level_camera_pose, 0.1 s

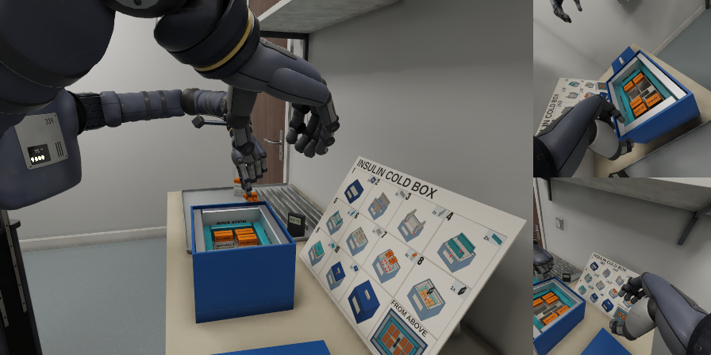R 9 65 363, 2 88 47, 85 -26 46, 44, tips 15 17 124, 21 76 125, 4 76 125, -13 76 121, -27 79 109. L -47 251 787, 11 99 3, -28 1 96, 20, tips 15 -22 124, 15 -71 126, 7 -43 72, -10 -41 63, -21 -40 57. Base. Camera 435, 0 27 96, 100 -2 0
R502516341502588547585474546044t500500500i500500500m500500500r500500500l500500500 L488563447511599503472501596020t500500500i500500500m500500500r500500500l500500500 B500500500

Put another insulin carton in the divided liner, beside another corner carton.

R502516341502588547585474546043t500500499m500499500 L489562460509600503468500595019m499500502r500500502l500500502
